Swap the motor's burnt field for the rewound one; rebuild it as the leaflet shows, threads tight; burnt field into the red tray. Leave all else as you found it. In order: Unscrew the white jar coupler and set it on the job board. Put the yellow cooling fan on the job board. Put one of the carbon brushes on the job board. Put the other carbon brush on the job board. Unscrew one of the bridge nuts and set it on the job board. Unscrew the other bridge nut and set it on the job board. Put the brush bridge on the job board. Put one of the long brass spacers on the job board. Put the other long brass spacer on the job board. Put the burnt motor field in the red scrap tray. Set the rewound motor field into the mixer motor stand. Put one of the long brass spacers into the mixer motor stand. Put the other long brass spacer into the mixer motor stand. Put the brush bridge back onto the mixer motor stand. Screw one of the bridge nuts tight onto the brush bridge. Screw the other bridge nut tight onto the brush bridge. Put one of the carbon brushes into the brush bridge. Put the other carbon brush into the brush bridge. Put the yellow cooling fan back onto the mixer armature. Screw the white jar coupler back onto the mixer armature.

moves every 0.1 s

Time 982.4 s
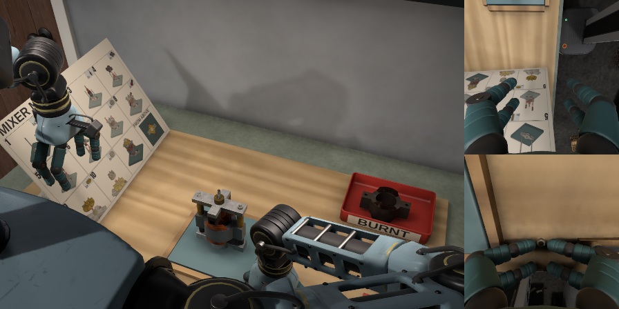C539 R517694370500600500592500460014t519485609i519515609m481515609r481485609e562607317 L422642415501600500460501408074t518545631i519455631m481455631r481545631e347591401

hold
Rt500505500i500495500m500495500r500505500
hold
Rt500505500
Rt500505500i500495500m500495500r500505500
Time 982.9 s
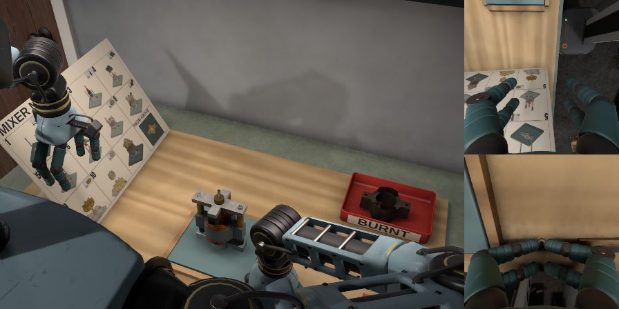C539 R517694370500600500592500460005t519490609i519511609m481511609r481489609e562607317 L422642416501600500460501408074t518545631i519455631m481455631r481545631e347591401

Rt500499500i500501500r500505500
Rm500495500
R499501499t500501500i500499500m500499500r500501500
Rt500504499i500496498m500498498r500502498
